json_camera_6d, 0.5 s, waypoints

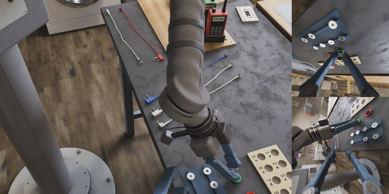R 60 177 641, 24 -37 90, 36 89 27, 33. L 205 172 741, 52 68 51, 32 -72 62, 17. Camera 714, -1 -66 -75
{"right": {"position": [0.060, 0.177, 0.641], "rotation": [0.900, -0.262, -0.348, 0.364, 0.892, 0.268], "gripper": 0.033}, "left": {"position": [0.205, 0.172, 0.741], "rotation": [-0.791, 0.161, 0.590, 0.318, -0.716, 0.622], "gripper": 0.017}}

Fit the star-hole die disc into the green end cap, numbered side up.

{"right": {"position": [0.060, 0.177, 0.641], "rotation": [0.900, -0.262, -0.348, 0.364, 0.892, 0.268], "gripper": 0.033}, "left": {"position": [0.211, 0.185, 0.752], "rotation": [-0.791, 0.161, 0.590, 0.318, -0.716, 0.622], "gripper": 0.012}}
